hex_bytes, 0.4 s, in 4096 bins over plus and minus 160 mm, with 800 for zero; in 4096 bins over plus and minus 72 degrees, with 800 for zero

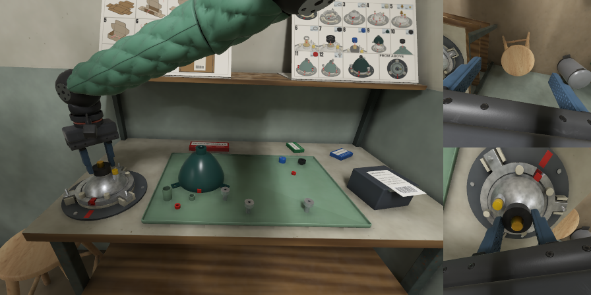R -326 307 486, 0 100 1, -70 1 -72, 45. L -659 106 322, 0 100 0, -100 0 1, 110. Base. Camera 401, 1 44 90, 100 -3 0

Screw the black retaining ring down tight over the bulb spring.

7FB7FB80680380CD62AF2800800800800800800000800800800
